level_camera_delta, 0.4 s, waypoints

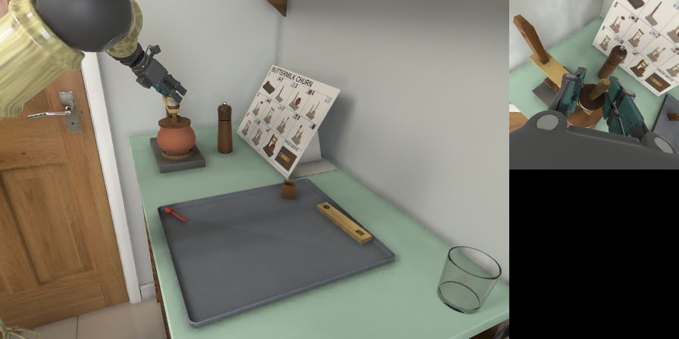R -256 276 1072, 46 70 55, 77 -1 -63, 38. Base. Camera 521, 1 46 89, 100 -3 0

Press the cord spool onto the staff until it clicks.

R502524501499500501462 B500500500
